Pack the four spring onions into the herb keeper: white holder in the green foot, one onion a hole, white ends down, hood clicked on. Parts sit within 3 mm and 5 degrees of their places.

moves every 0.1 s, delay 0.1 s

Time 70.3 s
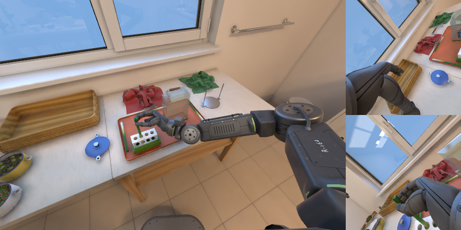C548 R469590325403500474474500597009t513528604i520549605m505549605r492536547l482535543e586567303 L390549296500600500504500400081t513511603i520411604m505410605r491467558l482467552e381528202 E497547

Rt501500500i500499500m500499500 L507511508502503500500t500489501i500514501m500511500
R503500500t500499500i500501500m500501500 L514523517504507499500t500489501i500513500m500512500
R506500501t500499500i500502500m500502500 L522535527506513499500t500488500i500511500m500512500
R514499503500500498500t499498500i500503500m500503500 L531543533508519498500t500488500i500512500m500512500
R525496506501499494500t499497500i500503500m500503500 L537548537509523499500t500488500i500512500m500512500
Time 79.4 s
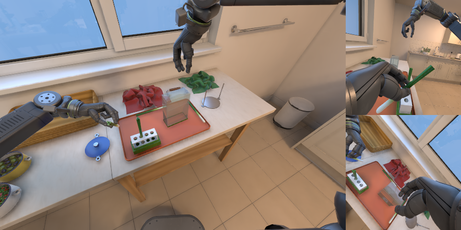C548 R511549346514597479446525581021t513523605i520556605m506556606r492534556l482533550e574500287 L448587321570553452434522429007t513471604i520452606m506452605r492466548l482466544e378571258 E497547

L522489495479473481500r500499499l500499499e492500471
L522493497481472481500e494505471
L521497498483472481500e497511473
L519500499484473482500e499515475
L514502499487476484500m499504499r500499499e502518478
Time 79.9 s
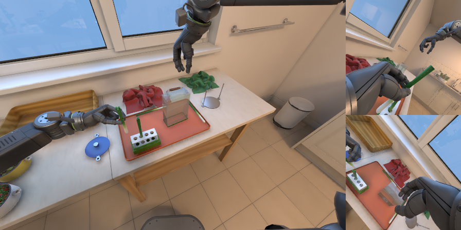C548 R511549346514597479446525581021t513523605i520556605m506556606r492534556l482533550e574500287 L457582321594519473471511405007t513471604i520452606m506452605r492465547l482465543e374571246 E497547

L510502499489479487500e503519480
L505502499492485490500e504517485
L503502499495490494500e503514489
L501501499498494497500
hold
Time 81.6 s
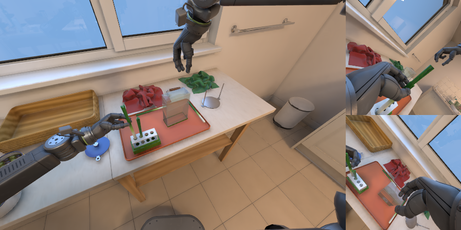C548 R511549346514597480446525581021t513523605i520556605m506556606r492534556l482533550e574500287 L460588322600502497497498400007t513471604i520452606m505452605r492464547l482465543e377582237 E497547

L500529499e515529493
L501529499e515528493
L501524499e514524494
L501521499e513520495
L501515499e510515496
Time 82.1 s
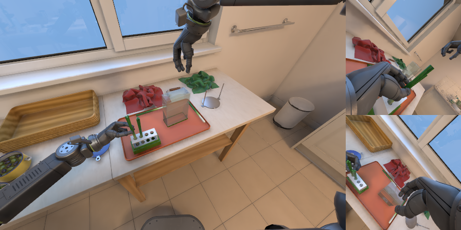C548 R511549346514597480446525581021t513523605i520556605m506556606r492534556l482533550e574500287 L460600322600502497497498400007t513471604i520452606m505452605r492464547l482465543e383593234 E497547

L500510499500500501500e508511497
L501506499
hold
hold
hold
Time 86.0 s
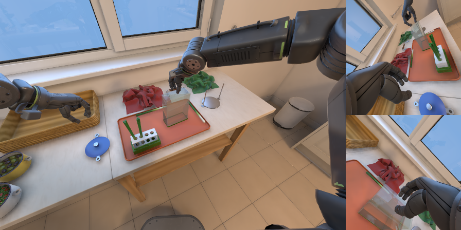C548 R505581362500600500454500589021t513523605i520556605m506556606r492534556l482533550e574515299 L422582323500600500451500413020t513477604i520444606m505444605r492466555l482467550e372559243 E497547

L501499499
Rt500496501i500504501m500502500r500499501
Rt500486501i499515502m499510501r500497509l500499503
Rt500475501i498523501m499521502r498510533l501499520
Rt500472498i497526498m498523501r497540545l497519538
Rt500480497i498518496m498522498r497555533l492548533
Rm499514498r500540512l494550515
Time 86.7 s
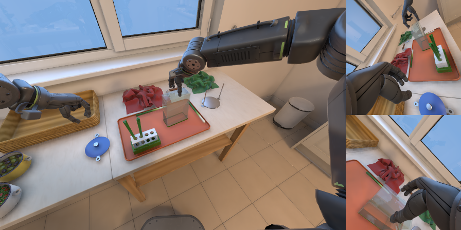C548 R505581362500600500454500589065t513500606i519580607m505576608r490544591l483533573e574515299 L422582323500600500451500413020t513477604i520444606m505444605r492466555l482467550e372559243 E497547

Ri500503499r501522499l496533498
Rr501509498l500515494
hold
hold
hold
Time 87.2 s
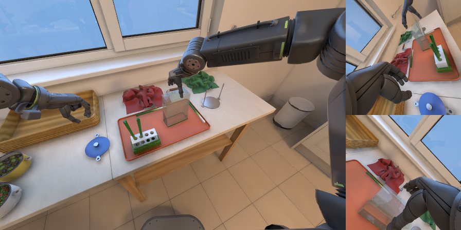C548 R505581362500600500454500589080t513490603i518589604m503589606r490589602l476586586e574515299 L422582323500600500451500413020t513477604i520444606m505444605r492466555l482467550e372559243 E497547

R501508499e501509504
R500517499e503517508
R500524499
R501524499
R501520499
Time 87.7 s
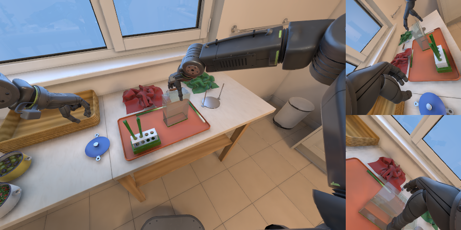C548 R504586362500600500454500589080t513490603i518589604m503589606r490590602l476588585e575518300 L422581323500600500451500413020t513477604i520444606m505444605r492466555l482467550e372559243 E497547

R501516498
R501511498
R501507499
R501503499
hold
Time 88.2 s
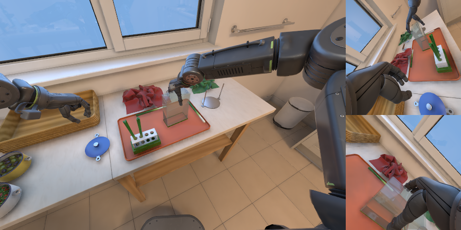C548 R504592362500600500454500589080t513490603i518589604m503589606r490590602l476588585e574521302 L422581323500600500451500413020t513477604i520444606m505444605r492466555l482467550e372559243 E497547

hold
hold
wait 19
Rt500508501i500493501m500497499r500496500l501483506
Rt500514501i500487501m500491499r500490500l501480506
Rt500515501i500486501m500488500r500487500l501483504
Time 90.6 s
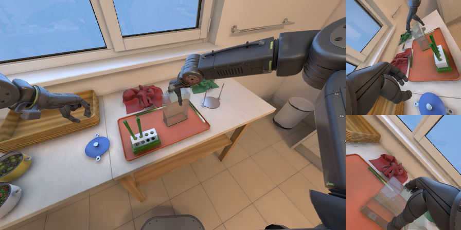C548 R504592362500600500454500589079t513494604i518584605m503587605r490587602l477578589e574521302 L422581323500600500451500413020t513477604i520444606m505444605r492466555l482467550e372559243 E497547

Rt500513500i500488500m500487500r500487500l500491501
Rt500513500i500488500m500487500r500487500l500500501
Rt500499500i500489500m500488500r500488500
Ri500501500m500488500r500489500l501501500
Rt500507500i500499500m500502500r499500500l500501500
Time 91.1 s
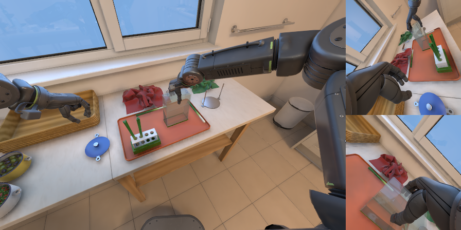C548 R504592362500600500454500589053t513503604i518568606m504568605r490567602l477569592e574521302 L422581323500600500451500413020t513477604i520444606m505444605r492466555l482467550e372559243 E497547

Rt500518500i500497500m500504500r500501500
Rt500524498i500493499m500503499
R501499499t500519498m500498499r500499500
R501495499t500516498i500491499
R498489498i499490499r500498500
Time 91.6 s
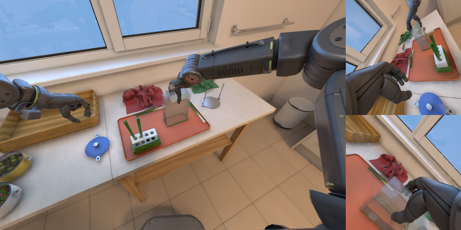C548 R504592362500600500454500589051t514508605i518571605m503571605r489570602l477570592e574521302 L422581323500600500451500413020t513477604i520444606m505444605r492466555l482467550e372559243 E497547

R488481493502499501500m500496500
R474477487503498502500e486487497
R459482482503498502500e473487500
R447490478e462490503
R443499475e459501508
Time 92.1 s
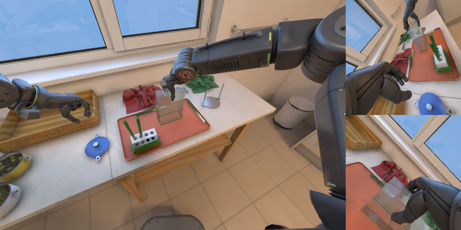C548 R495585359499600502452497588051t513507604i517571605m503571605r489570602l477570592e571518301 L422581323500600500451500413020t513477604i520444606m505444605r492466555l482467550e372559243 E497547

R445504474500500500500e460508510
R454505475499501500500
R463504478498501499500
R474502482498501499500
R483500487498501499500
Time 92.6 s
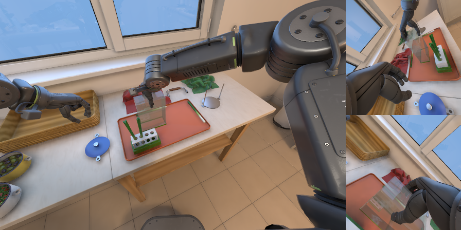C548 R475587349500600501453499588051t513507604i517571605m503571605r489570602l477570592e556519304 L422582323500600500451500413020t513477604i520444606m505444605r492466555l482467550e372559243 E497547

Rt499516499i500490500
R498499496
hold
hold
hold
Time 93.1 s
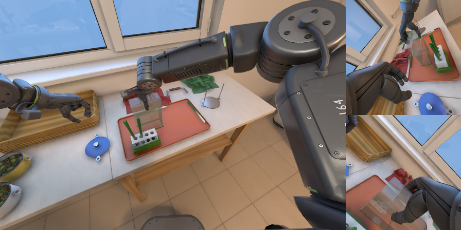C548 R471587347500600500454500589051t513507605i517571606m503571605r489570602l477570592e551519304 L422581323500600500451500413020t513477604i520444606m505444605r492466555l482467550e372559243 E497547

R501500499
R500506499501497500500
R499513500501494500500
R499514499501494500500
R500511499
R501506499
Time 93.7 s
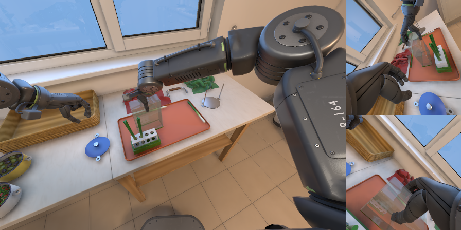C548 R471590347500600501450500586051t513507605i517571606m503571605r489570602l477570592e551521305 L422581323500600500451500413020t513477604i520444606m505444605r492466555l482467550e372559243 E497547

hold
R501501499
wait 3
Rt500512499i500493499m500498499r501498500
Rt500504500i500498500m500499500r500499500e500505502
Rt500499500i500501500m500501500r500501500l500501500
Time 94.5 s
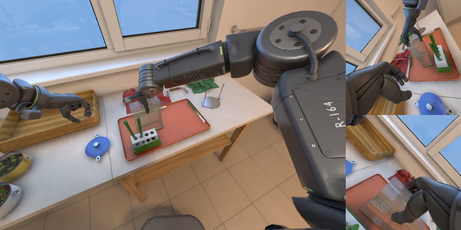C548 R471592347500600501449499586051t512507605i517571605m503571605r489570602l477570592e551522306 L422582323500600500451500413020t513477604i520444606m505444605r492466555l482467550e372559243 E497547

Rt500499500i500501500m500501500r500502500l500502500
R502499499t500498500i500502500m500502500r500502500l500502500
Rt500498500i500502500m500503500r500503500
Rt500495500i500505500m500506500r500507500l501504499
Rt500490500i500511500m500511500r500511500l500509497
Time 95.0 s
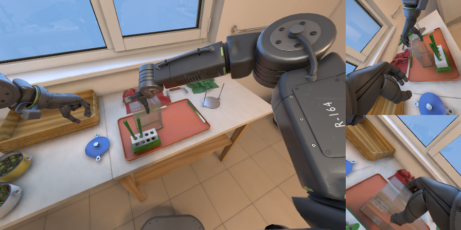C548 R471592347500600501449500586057t512504605i518574605m503574605r489574602l476573592e552523306 L422581323500600500451500413020t513477604i520444606m505444605r492466555l482467550e372559243 E497547

Rt500489499i500509500m500511500r500512500l500510496
Ri500507499l500508497
hold
Ri500502500l500503499
hold
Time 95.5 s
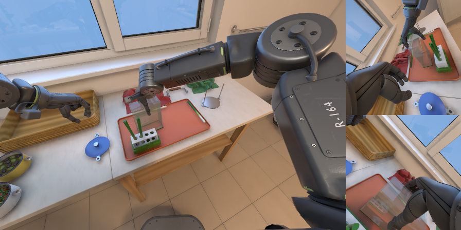C548 R471592347500600501449499586080t512493604i518586605m503586605r489587603l477585588e552523306 L422581323500600500451500413020t513477604i520444606m505444605r492466555l482467550e372559243 E497547

hold
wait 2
R501498499
hold
R501497499
R501493499
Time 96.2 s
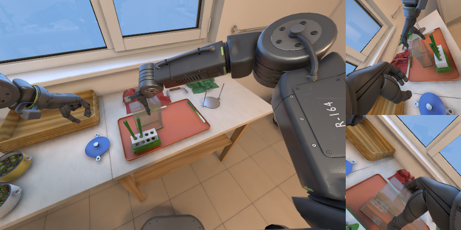C548 R471592347500600501449499586080t512492604i518586605m503586605r489587603l477585587e552523306 L422581323500600500451500413020t513477604i520444606m505444605r492466555l482467550e372559243 E497547

R501488498
R501481498
R501477498
R501478499
R501483499
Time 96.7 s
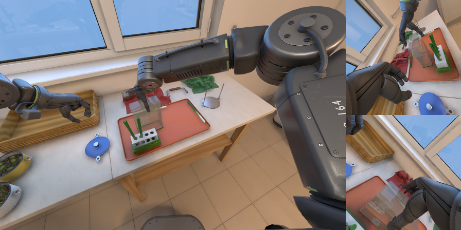C548 R471586347500600501449499586080t512492604i518586605m503586605r489587603l477585587e553521305 L422581323500600500451500413020t513477604i520444606m505444605r492466555l482467550e372559243 E497547

R501490499
hold
hold
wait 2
Rr500499500
Rt500499500i501501500m501501500r500483499l500494502
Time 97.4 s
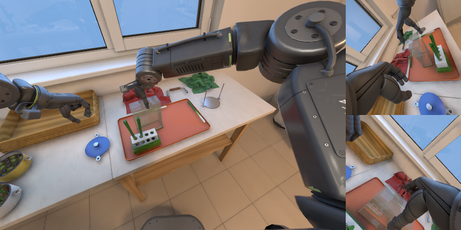C548 R471582347500600501449499586080t512492604i518586605m503586605r489587603l477585587e553519304 L422581323500600500451500413020t513477604i520444606m505444605r492466555l482467550e372559243 E497547

Rt500498500i502502499m502503500r501460488l503471503
Rt500498499i502503499m502503500r502451463l506451486
Rr502468457l505458464
Rr501489468l502481462
Rl500498477
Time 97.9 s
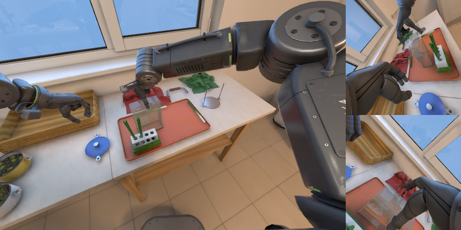C548 R471582347500600501449499586080t512490603i520588605m505589605r491534563l483532565e553519304 L422581323500600500451500413020t513477604i520444606m505444605r492466555l482467550e372559243 E497547

Rt500499500l500500494
Rl501500498
Rl501500498
R502499499t500508501i500497501m500497500
R506496501499504499500t500512501i500492501m500492500l500500499
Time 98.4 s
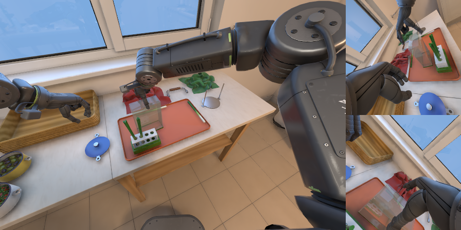C548 R471582347500600501449499586080t512490603i520589604m505589605r491533556l482532551e553519304 L422581323500600500451500413020t513477604i520444606m505444605r492466555l482467550e372559243 E497547

R512492504498508498500t500512501i500488501m500488500
R521488508497517497500t500512500m500488500e499489495
R530486511496524495500t500512500i500495498m500488500e498487493
R538489512496530494500t500513500i500494499m500488500e498486493
R544494512496533492500t500513500i500490500m500488500e499489494
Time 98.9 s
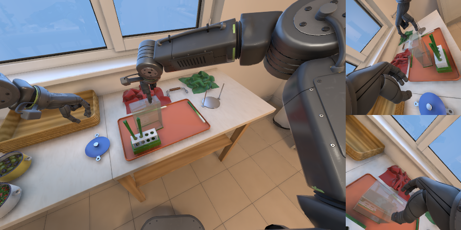C548 R478579350504600497466505594051t513509605i520574606m505572605r491533556l482532550e554516303 L422581323500600500451500413020t513477604i520444606m505444605r492466555l482467550e372559243 E497547

R548501511497534492500t500511500i500488500m500488500e499491495
R551507511499535491500t500508500i500489500m500489500
R553515511501535491500t500503500i500489500m500495500
R555522511502535491500t500503500i500494500m500496500
R556530513504534491500t500501499i500499499
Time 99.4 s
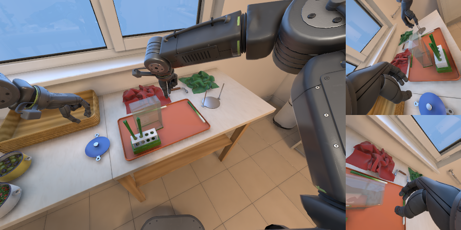C548 R498581355511599490515508599022t513522605i520557606m505557605r491533556l482532550e554513301 L422581323500600500451500413020t513477604i520444606m505444605r492466555l482467550e372559243 E497547

R557537515506534491500t501507498i500498499m500495499r500500499l500501499e496514508
R556542518508533492500t500501500m500499500e494520510
R555546520510533493500t500505499i500495500m500497499e493526513
R552548523511532494500t501509498i499493499m500496498r500500497l501500498e493534515
R550549527513531496500t500497500i500501500m500502500r500500501l500500501e492539516
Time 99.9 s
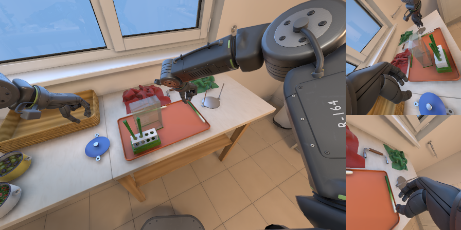C548 R520597362517598492559497581012t513528603i520553605m505552605r491533555l482533549e554519304 L422581323500600500451500413020t513477604i520444606m505444605r492466555l482467550e372559243 E497547

R547549531514529497500
R542547532515527499500t499493502i501504501l500500501
R534539529514524500500
R526531523513520501500
R517521515510514501500
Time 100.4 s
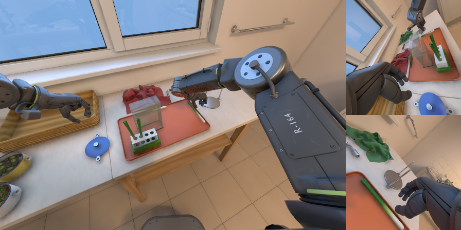C548 R537615374518598502585483550019t512524605i520555605m505555605r491533556l482533550e551536310 L422581323500600500451500413020t513477604i520444606m505444605r492466555l482467550e372559243 E497547

R510514509507509501500
R504508504504504500500
R502503501
hold
hold
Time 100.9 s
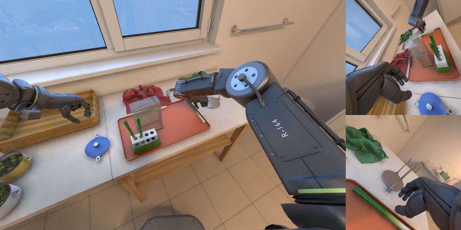C548 R540620378519598508590480540019t512523605i520555605m505555605r491533556l482533550e549544311 L422582323500600500451500413020t513477604i520444606m505444605r492466555l482467550e372559243 E497547

R501504499
R501509499
R501514499
R501514499e500516501
R501512498
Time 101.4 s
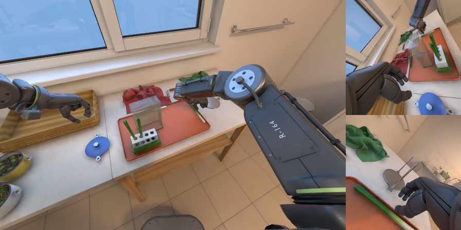C548 R540623378519598508590480540019t512523605i520555605m505555605r491533556l482533550e549546311 L422581323500600500451500413020t513477604i520444606m505444605r492466555l482467550e372559243 E497547

R501508498
R498505497
R493502495
R488501493
R484499492t500497500
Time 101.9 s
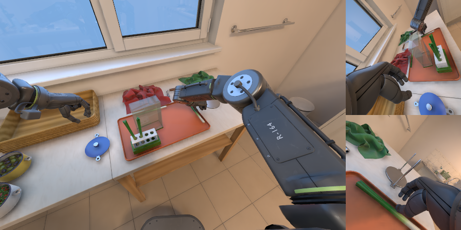C548 R539626377519598508590480540016t513526604i520555605m505555605r491533556l482533550e548549312 L422581323500600500451500413020t513477604i520444606m505444605r492466555l482467550e372559243 E497547

R483496491
R483493491e488494498
R486489492e489489497
R490487493e490488498
R494490495t500501500e493491498
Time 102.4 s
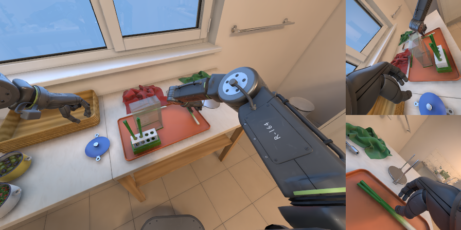C548 R532624374519598508589480540019t513523604i520555605m505555605r491533556l482533550e545547311 L422581323500600500451500413020t513477604i520444606m505444605r492466555l482467550e372559243 E497547

hold
hold
hold
hold
hold
R501498495500502505500
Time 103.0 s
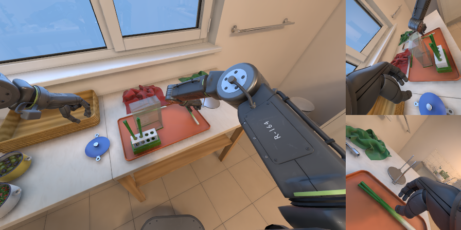C548 R531622374519598508590480540018t513524604i520555605m505555605r491533556l482533550e543544311 L422581323500600500451500413020t513477604i520444606m505444605r492466555l482467550e372559243 E497547

R501498491500503509500
R502501486497504513500
R502504483495503514500
R501506485493503512500
R501506490494502508500
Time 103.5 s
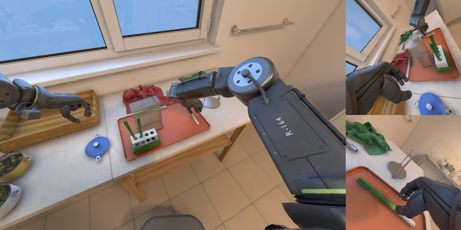C548 R531623370505600505593493537018t513524604i520555605m505555605r491533556l482533550e549541311 L422581323500600500451500413020t513477604i520444606m505444605r492466555l482467550e372559243 E497547

R500511494
R501515497
R501515498
R501512499
hold
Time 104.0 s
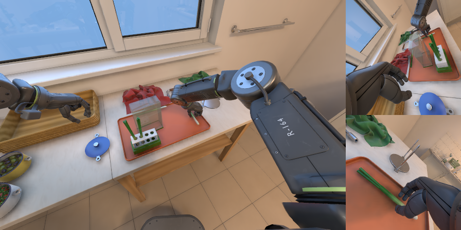C548 R530628368500600500594500535018t513524604i520555605m505555605r491533556l482533550e552544311 L422581323500600500451500413020t513477604i520444606m505444605r492466555l482467550e372559243 E497547

R501503499
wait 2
Rt500502500i500497500m500498500
Rt500504500i500495500m500496500
Ri500495500m500496500
Rt500504500i500494500m500495500
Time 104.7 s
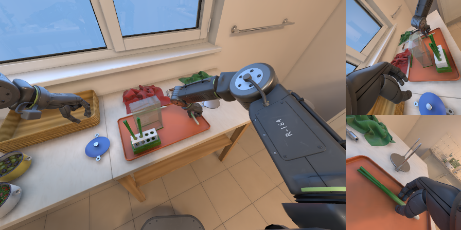C548 R530629368500600501594500535015t513525604i520553606m505553605r491533556l482533550e552545312 L422581323500600500451500413020t513477604i520444606m505444605r492466555l482467550e372559243 E497547

Rt500504500i500494500m500495500
Rt500504500i500494500m500495500
Rt500501500i499496500m500499500
Rt500506498i499497498m500498498r500500499
Rt501511496i498495497m500497497r500500497l500500498
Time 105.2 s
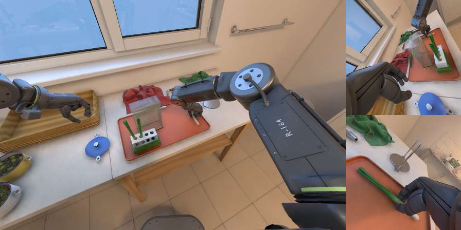C548 R530629368500600501594499535008t513527605i521548607m505548606r491533556l482533550e551545312 L422581323500600500451500413020t513477604i520444606m505444605r492466555l482467550e372559243 E497547

Rl501500498
R501500498500499500500t501510497i499494498m500496499r500500497l501500498
R501495499500495500500l501501498
R500490500500489500500r500500498
R498487503501480499500
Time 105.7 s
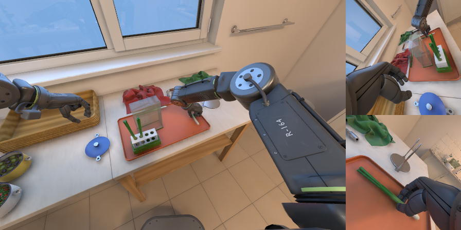C548 R530629368501600501593499537007t512528604i520548606m506548605r492533552l482534547e552545311 L422581323500600500451500413020t513477604i520444606m505444605r492466555l482467550e372559243 E497547

R496487505501472499500r500500498l500500498e520493499
R494492508501467499500e526502499
R492497511500467500500e527512500
R493504512499472501500m499495498r500501498l500500498
R494509510499479501500
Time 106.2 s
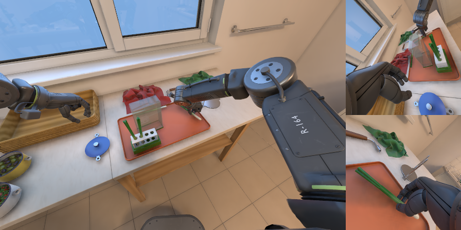C548 R528625371501600501574498568007t512528604i520547606m506548605r492533550l482534545e560542311 L422581323500600500451500413020t513477604i520444606m505444605r492466555l482467550e372559243 E497547

R497510506499487501500
R498509502
Rt502510497m500496498r500501499l500501499
hold
hold
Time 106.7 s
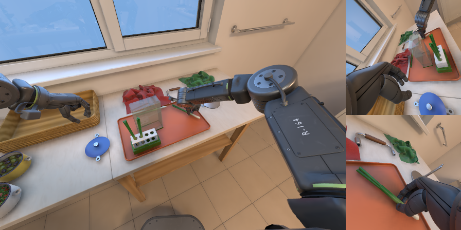C548 R526629373501600500559500581007t512528604i520547606m505548605r492534548l482534543e562546311 L422581323500600500451500413020t513477604i520444606m505444605r492466555l482467550e372559243 E497547

hold
R501500499t500505499i499497499m500498499
Rt499500500i500499500m499500500
R501501499t500499500i500501500m500501500
Rt500499500i500502500m500502500
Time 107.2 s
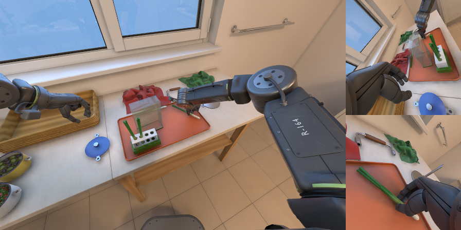C548 R526629373500600500559500581009t512527605i520548606m505548605r492535547l482535542e562546311 L422581323500600500451500413020t513477604i520444606m505444605r492466555l482467550e372559243 E497547

R498500501t500498500i500503500m500503500
R494500503t500497500i500503500m500503500e495509501
R488499507t501494500i500508500m500506500r500500502l501498502e492514501
R483498510i500508499r500499503l501498505
R480499512t501495499i500508499r500498504l500499503
